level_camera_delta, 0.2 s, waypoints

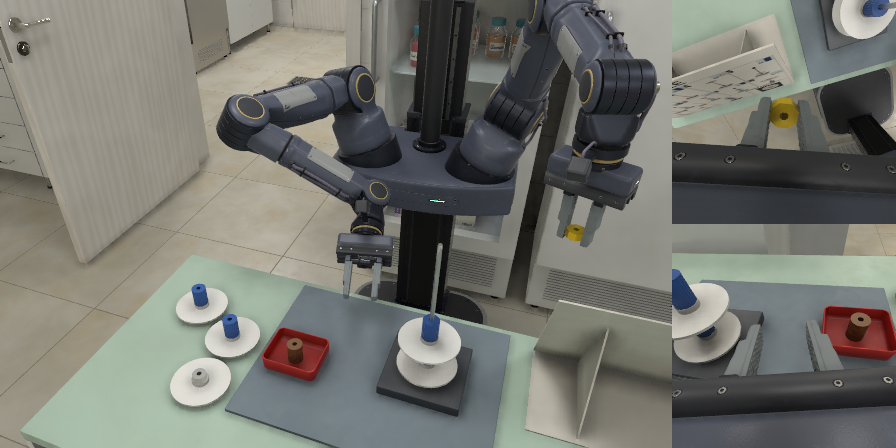R 35 699 787, -13 38 -92, -99 0 14, 43. L 347 468 653, 0 100 0, -72 0 69, 25. Base. Camera 824, -1 56 83, 100 2 0

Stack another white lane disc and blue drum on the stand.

R447506520500508500500 L500500500500500500475 B500500500
